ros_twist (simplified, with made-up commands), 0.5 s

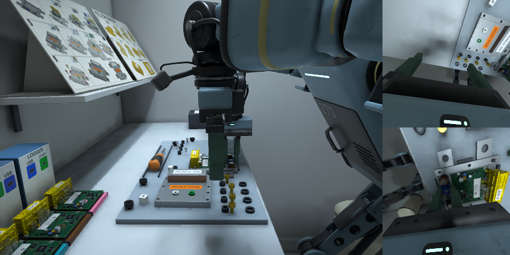R 401 19 38, 0 0 -100, 100 2 0, 19. L 447 326 152, 0 0 -100, 0 -100 0, 110. Base. Camera 451 759 308, 8 -97 -23, -100 -7 -4

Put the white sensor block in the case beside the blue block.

right_twist: {linear: {x: 0.000, y: -0.002, z: 0.034}, angular: {x: -0.01, y: 0.00, z: 0.00}}
right_gripper: {position: 0.023}
left_twist: {linear: {x: 0.028, y: -0.018, z: -0.007}, angular: {x: 0.00, y: 0.00, z: -0.03}}
left_gripper: {position: 0.070}
cmd_vel: {linear: {x: 0.000, y: 0.000}, angular: {z: 0.000}}
